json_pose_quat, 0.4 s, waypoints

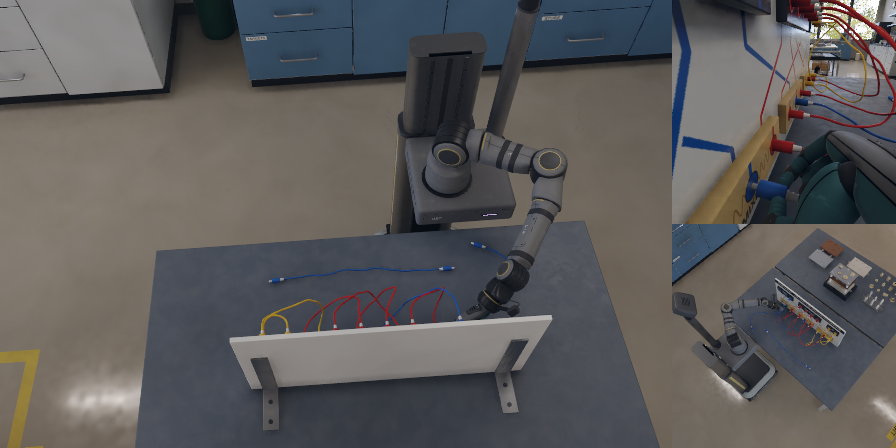R 590 -33 68, 69 -7 -72, -11 -99 -1, 3, tips 13 26 90, 15 46 92, 5 38 53. Base. Camera 1158 -350 1574, -54 1 -84, 6 100 -3
{"arm": {"position": [0.590, -0.033, 0.068], "rotation": [0.017, 0.925, -0.051, 0.375], "gripper": 0.003, "thumb": [0.013, 0.026, 0.090], "index": [0.015, 0.046, 0.092], "middle": [0.005, 0.038, 0.053]}, "base": [0.000, 0.000, 0.000]}

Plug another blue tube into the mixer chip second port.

{"arm": {"position": [0.600, -0.031, 0.069], "rotation": [0.031, 0.914, -0.082, 0.397], "gripper": 0.000, "thumb": [0.020, 0.056, 0.067], "index": [0.024, 0.019, 0.064], "middle": [0.005, 0.038, 0.052]}}
